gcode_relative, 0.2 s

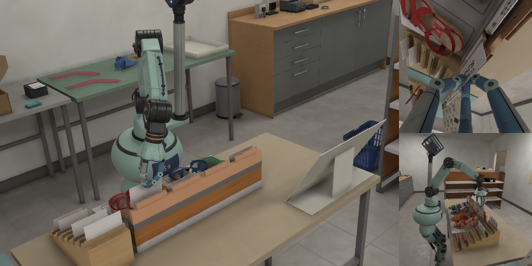R 451 -332 234, 1 -31 -95, 100 1 0, 0, tips 0 -8 146, 5 3 146, -5 4 146. Base. Camera 1659 -1024 1049, -72 55 -42, 63 77 -6

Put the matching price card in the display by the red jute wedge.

G91 G1 X-0.2 Y0.6 Z-2.7 A0.0 B-0.6 C0.0 S8.7
